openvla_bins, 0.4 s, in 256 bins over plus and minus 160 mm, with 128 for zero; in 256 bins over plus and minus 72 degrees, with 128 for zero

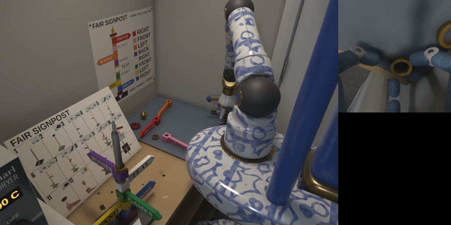R 280 34 1233, 0 85 53, 52 -46 72, 47, tips 0 -31 133, 27 16 132, -27 16 133. Base. Camera 715, 1 -84 -54

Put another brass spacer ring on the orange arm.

128 133 131 128 128 128 83 128 128 128 128 128 128 128 128 128 128 128 128
